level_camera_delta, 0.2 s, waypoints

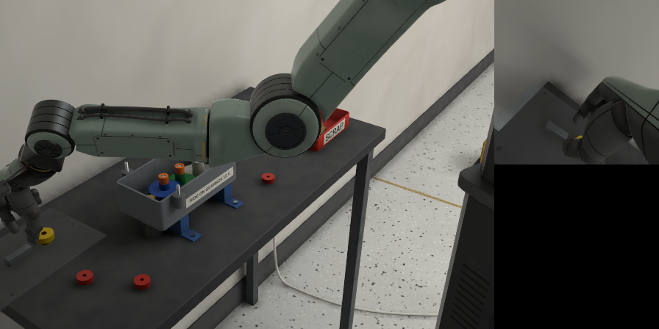R -397 670 863, 1 100 0, -82 1 58, 17, tips 20 31 148, 20 82 150, 8 52 89, -13 48 80. Camera 1528, 0 53 85, 100 0 0

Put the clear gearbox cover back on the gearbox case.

R497505499500500501499t500500500i500500500m500500500r500500500
